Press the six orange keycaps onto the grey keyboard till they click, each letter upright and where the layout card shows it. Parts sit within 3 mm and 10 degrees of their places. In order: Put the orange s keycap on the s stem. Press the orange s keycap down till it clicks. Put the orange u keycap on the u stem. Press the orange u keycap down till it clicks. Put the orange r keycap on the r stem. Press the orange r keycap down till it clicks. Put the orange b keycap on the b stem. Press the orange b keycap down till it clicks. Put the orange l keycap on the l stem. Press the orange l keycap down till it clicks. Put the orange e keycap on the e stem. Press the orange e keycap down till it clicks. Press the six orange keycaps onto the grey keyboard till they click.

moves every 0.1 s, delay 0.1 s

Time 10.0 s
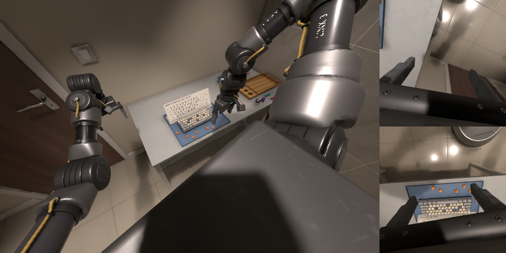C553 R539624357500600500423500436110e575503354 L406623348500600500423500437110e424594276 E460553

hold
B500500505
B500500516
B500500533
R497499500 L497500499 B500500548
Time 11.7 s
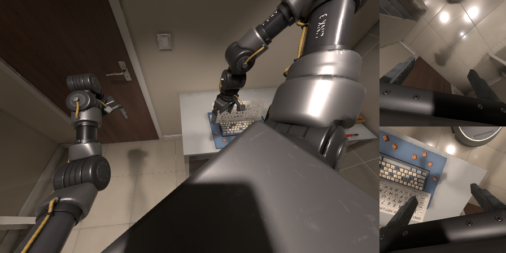C553 R540624357500600500423500437110e575503354 L406623348500600500423500436110e424594276 E460553

hold
hold
R499501499 L499501500
R500505500e500505500 L501505500e500505500
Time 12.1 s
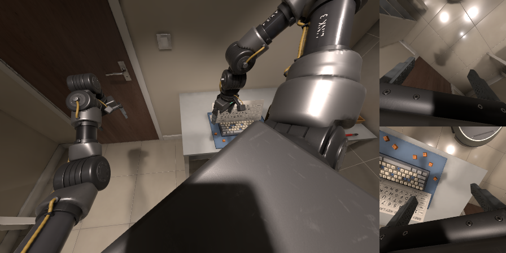C553 R540624357500600500423500436110e575503354 L406623348500600500423500436110e424594277 E460553

R501512500e500512500 L501511500e500512500
R501518500e500518500 L500518500e500519500
R500524500e500524502 L499524500e500523499
R499527500e499526503 L500528500e501524499
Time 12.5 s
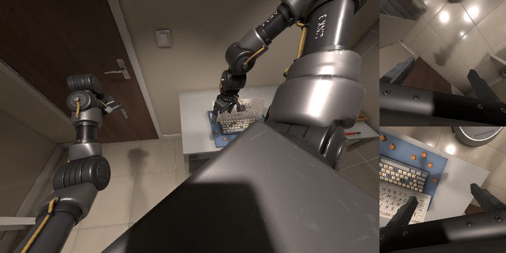C553 R540625357500600500423500436110e575502354 L406624348500600500423500436110e424593276 E460553

R500525500e499524502 L500525499e500523499
R500522500e500522500 L500522500e500522500
R500520500e501521499 L500519500e500521500
R500520499e500521499 L500521499e500522500
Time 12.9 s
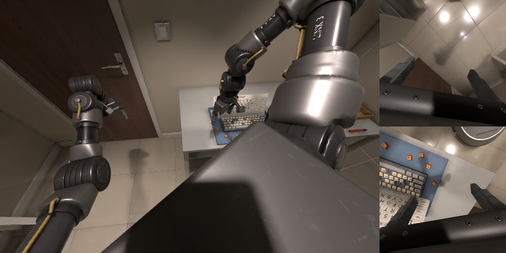C553 R540626357500600500423500436110e575503355 L406625348500600500423500437110e424594276 E460553

R500520499e500521499 L500520499e500522500
R500521500e500522500 L500522500e500522500
R500522500e500522500 L500522500e500521500
R500521500e500521500 L500521500e500521500
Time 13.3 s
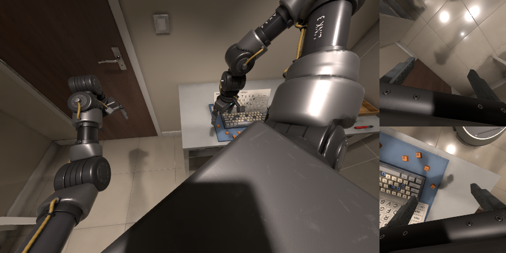C553 R540626357500600500423500436110e575503355 L406625348500600500423500436110e424594276 E460553

R500520500e500521500 L500520500e500521500
R499519500e500520499 L500519500e500521500
R500515499e501517496 L500515499e500519501
R500509499e501510497 L500509500e500513501
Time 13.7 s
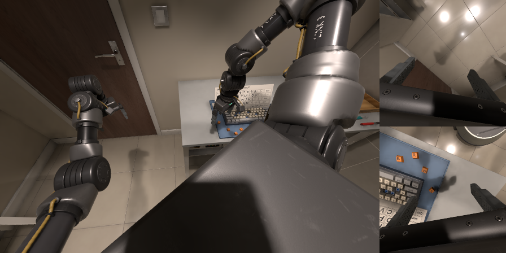C553 R540625357500600500423500436110e575503355 L406624348500600500423500436110e424593276 E460553

hold
hold
hold
hold
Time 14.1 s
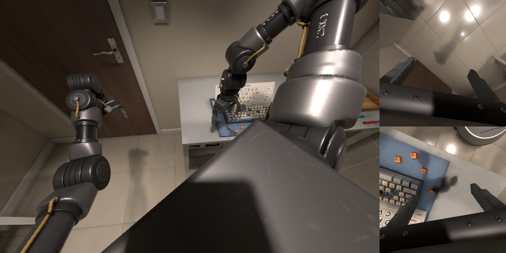C553 R540624357500600500423500436110e575503354 L406623348500600500423500437110e424594277 E460553

hold
R500500500 E492497
E468487
E435473
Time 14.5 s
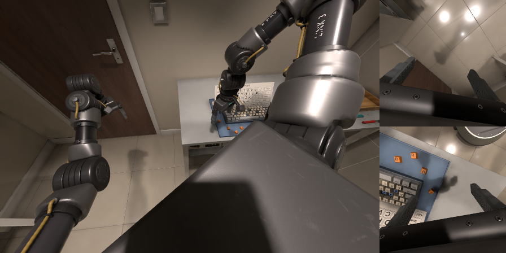C553 R538624357500600500424500435110e573503355 L404623346500600500424500435110e424594275 E460553

E405461
E391455
E397458
L500500499 E424469
